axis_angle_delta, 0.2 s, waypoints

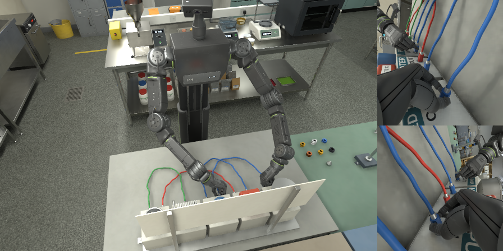R 603 -12 898, 53 2 -84, -5 100 0, 5, tips 15 26 104, 13 50 106, 6 38 52, -8 36 47, -18 35 43. L 604 234 902, 53 11 -84, 2 99 14, 5, tips 14 -28 104, 13 -51 105, 6 -38 53, -9 -35 47, -18 -35 43. Base. Camera 1070 -233 1932, -68 11 -72, 19 98 -3

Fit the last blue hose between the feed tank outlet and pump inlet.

right position: -0.8 -0.1 -0.1; rotation: 0.06 -0.38 -0.92 1.6; gripper: 0.0; thumb: 0.0 0.8 -0.2; index: 0.1 -0.8 -0.2; middle: 0.0 -0.1 0.1; ring: 0.0 -0.1 0.0; little: 0.1 -0.1 0.1
left position: -0.7 0.1 -0.1; rotation: 0.16 -0.92 0.35 1.4; gripper: 0.0; thumb: 0.0 -0.8 -0.2; index: 0.1 0.8 -0.2; middle: 0.0 0.0 0.0; ring: 0.0 0.0 0.0; little: 0.0 0.0 0.0
base: 0.0 0.0 0.0
